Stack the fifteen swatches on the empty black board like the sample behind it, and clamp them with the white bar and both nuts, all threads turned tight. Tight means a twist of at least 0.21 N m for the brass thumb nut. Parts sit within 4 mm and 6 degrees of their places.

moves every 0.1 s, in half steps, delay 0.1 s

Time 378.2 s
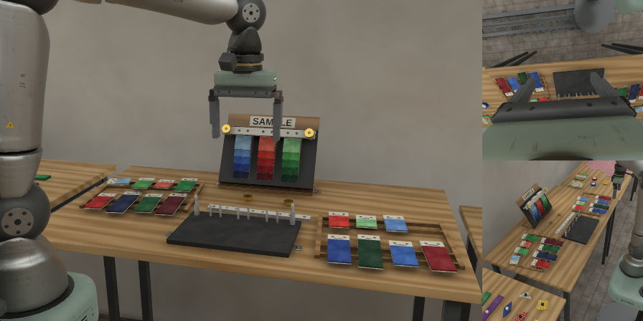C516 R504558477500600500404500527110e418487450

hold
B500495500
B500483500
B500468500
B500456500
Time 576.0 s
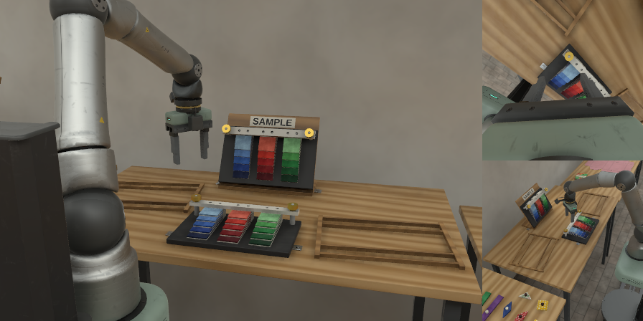C516 R468590550500600500582499557070e429496476

R500500500
hold
hold
hold
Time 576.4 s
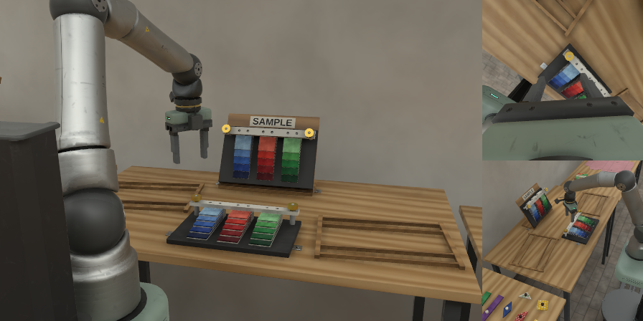C516 R468589550500600500582500557070e429496476

hold
hold
hold
hold
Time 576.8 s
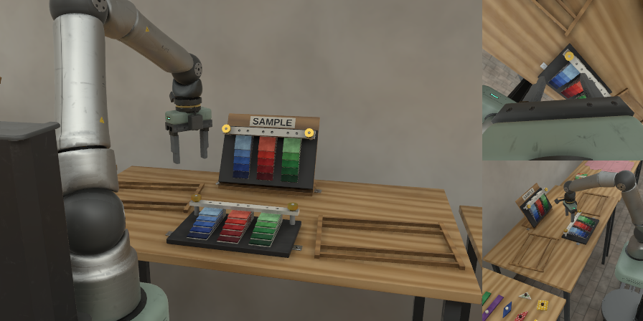C516 R468589550500600500582500557070e429496476

done
